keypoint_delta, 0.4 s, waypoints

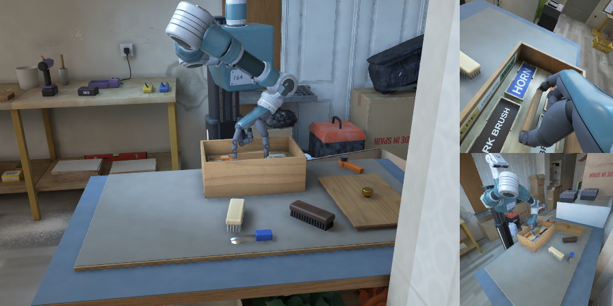R 51 455 1162, 4 95 -31, -99 0 -11, 50, tips 15 3 124, 14 91 126, 7 45 63, -10 43 56, -22 42 51. Base. Camera 557, -1 36 93, 100 2 0

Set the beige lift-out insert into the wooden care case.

R500500501504501500495500499t500498500i500503500m500499501r500500500l500500500 B500500500
